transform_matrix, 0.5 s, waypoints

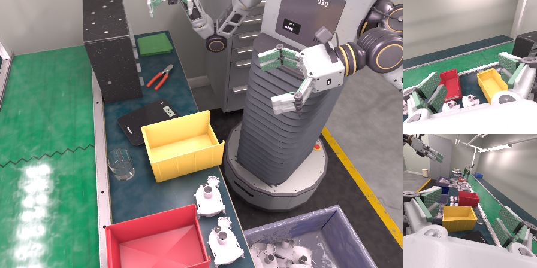R 436 -313 403, 69 71 -15, 71 -70 -6, 112. L 565 148 447, 70 -64 -32, -63 -76 12, 112. Camera 1002 381 860, -45 -44 -77, -70 72 -1
right matrix: 0.146 0.707 0.692 0.436 0.061 -0.705 0.707 -0.313 0.987 -0.061 -0.146 0.403; gripper: 0.112
left matrix: 0.321 -0.635 0.703 0.565 -0.116 -0.763 -0.636 0.148 0.940 0.122 -0.319 0.447; gripper: 0.112

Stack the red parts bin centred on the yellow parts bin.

right matrix: 0.144 0.708 0.692 0.435 0.060 -0.704 0.708 -0.313 0.988 -0.060 -0.144 0.403
left matrix: 0.491 -0.580 0.650 0.647 -0.257 -0.809 -0.528 0.131 0.832 0.092 -0.547 0.357
